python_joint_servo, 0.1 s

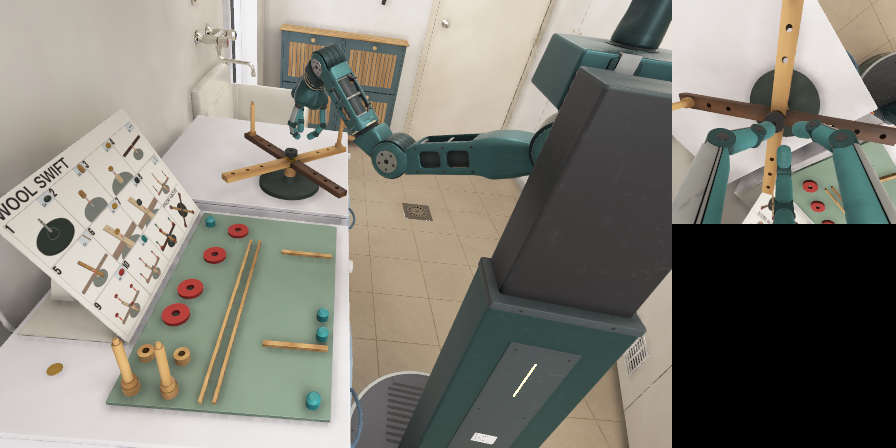R joints -65 60 74 -24 -90 -154, 392 538 177, 10 13 -99, -86 -49 -15, 25, tips 0 -21 152, 18 10 153, -18 10 152. Torso joints 589. Base. Camera -627 340 621, 81 5 -58, 15 -98 12
arm.servo_j([-1.132, 1.054, 1.299, -0.411, -1.579, -2.682])
arm.gripper.move(0.025)
arm.move_thumb(0.000, -0.021, 0.152)
arm.move_index(0.018, 0.010, 0.153)
arm.move_middle(-0.018, 0.010, 0.152)
torso.move(0.589)
base.move(0.000, 0.000, 0.000)

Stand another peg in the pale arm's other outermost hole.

arm.servo_j([-1.138, 1.053, 1.304, -0.417, -1.582, -2.681])
arm.move_index(0.017, 0.010, 0.152)
arm.move_middle(-0.018, 0.011, 0.152)
base.move(-0.026, -0.001, 0.086)
